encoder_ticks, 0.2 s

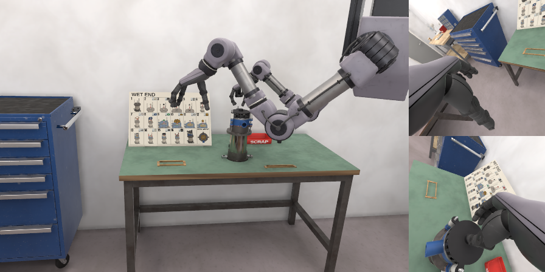R joints 27 7 102 5 -92 5, 587 -319 312, 0 0 -100, 100 -8 0, 31, tips 15 24 125, 23 70 126, 5 70 125, -11 40 66, -27 38 60. L joints 39 3 105 3 -107 1, 590 286 412, 0 0 -100, -100 0 0, 96, tips 15 12 123, 26 -105 124, 5 -106 125, -16 -106 122, -40 -102 103. Torso joints 518. Base. Camera 134 1307 653, 35 -89 -30, -92 -38 4
2360,2133,3209,2100,998,2104,31,15,24,125,23,70,126,5,70,125,-11,40,66,-27,38,60,2494,2081,3247,2084,825,2058,96,15,12,123,26,-105,124,5,-106,125,-16,-106,122,-40,-102,103,518,0,0,2048

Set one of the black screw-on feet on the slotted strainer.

2360,2135,3209,2103,998,2104,31,15,23,125,22,70,126,5,70,125,-12,40,65,-27,38,60,2493,2079,3247,2081,825,2057,96,15,12,123,26,-105,124,5,-106,125,-16,-106,122,-40,-102,103,518,-12,-45,2110
